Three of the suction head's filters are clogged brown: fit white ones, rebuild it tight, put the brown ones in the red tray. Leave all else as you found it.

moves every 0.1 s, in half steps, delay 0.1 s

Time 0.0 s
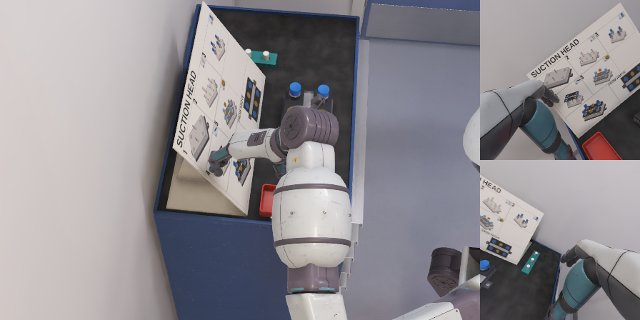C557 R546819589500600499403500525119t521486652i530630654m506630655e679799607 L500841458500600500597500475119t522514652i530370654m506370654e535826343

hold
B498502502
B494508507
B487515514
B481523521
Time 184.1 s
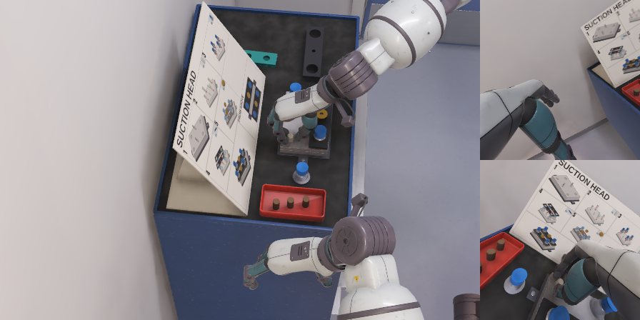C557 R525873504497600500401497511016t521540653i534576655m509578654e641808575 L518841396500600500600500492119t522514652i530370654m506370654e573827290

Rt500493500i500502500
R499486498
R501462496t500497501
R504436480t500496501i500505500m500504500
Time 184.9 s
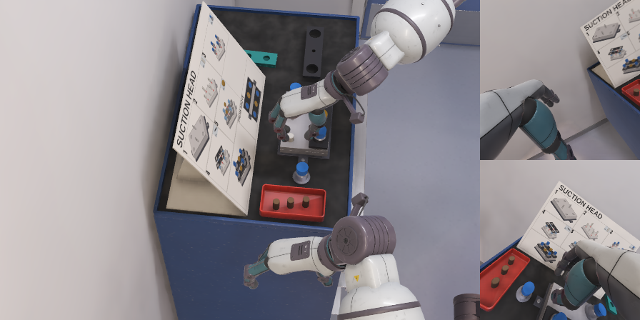C557 R528859490497600501401497512033t521531653i534585655m509585654e639797568 L518841396500600500600500492119t522514652i530370654m506370654e573827290

R515540439
R507532467
R505516488
hold
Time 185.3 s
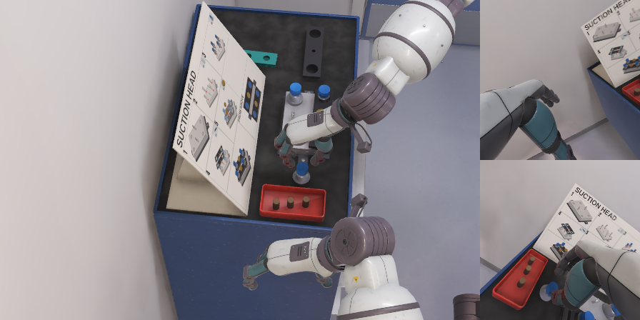C557 R530865481497600501401497512033t521531653i534585655m510585654e634794564 L518841396500600500600500492119t522514652i530370654m506370654e573827290

hold
hold
R500518500
R500536500
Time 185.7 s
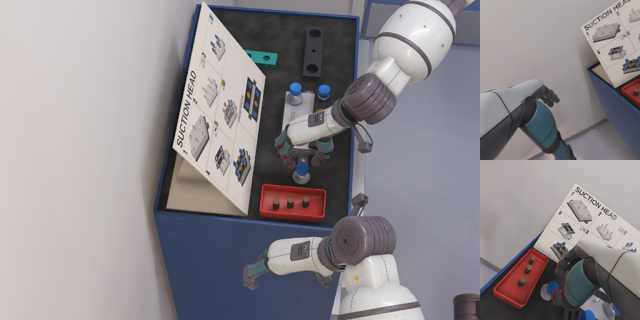C557 R531866481497600501401497512033t521531653i534585655m509585654e634794565 L518841396500600500600500492119t522514652i530370654m506370654e573827290

R500546500498500499500
R500544500t500504500i500498500m500498500
R502542499t500507500i500494500m500495500e487518506
R502538499e487518506
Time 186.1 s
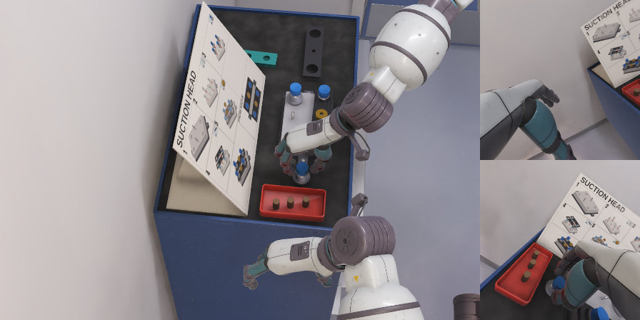C557 R531875481498600500401498512028t521534653i534583655m509583654e632797566 L518841396500600500600500492119t522514652i530370654m506370654e573827290

R500524500t500505500i500494500m500495500
R500512500t500500499i500499500m499500500
R500504500t501506498i499497499m499498499
Rt501513496i499494498m499495498
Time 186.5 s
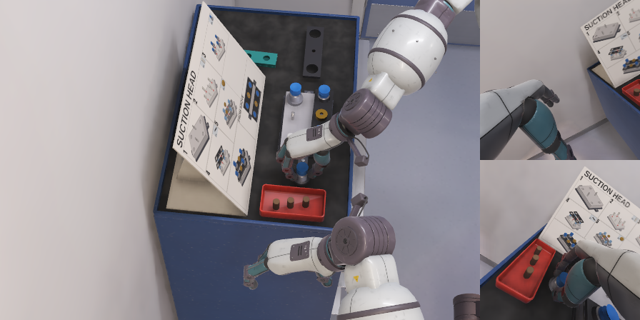C557 R531878481497600500401498512023t521536653i534579655m509580654e631799566 L518841396500600500600500492119t522514652i530370654m506370654e573827290

Rt502517495i499492497m500493497
Rt502516496
R500496500
R500480500
R497458505t501514496i498492498
